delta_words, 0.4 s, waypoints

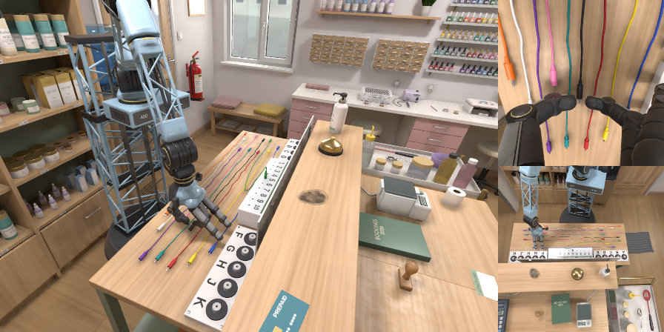R -171 654 670, 5 100 -1, 93 -5 -35, 13, tips 0 -20 158, 30 125 157, 0 17 160, -30 123 158. Camera 682, 2 52 85, 100 -4 0

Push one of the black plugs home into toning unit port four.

R down 15 tipaway 0 open 1t500500500i500499501m500501500r500502499
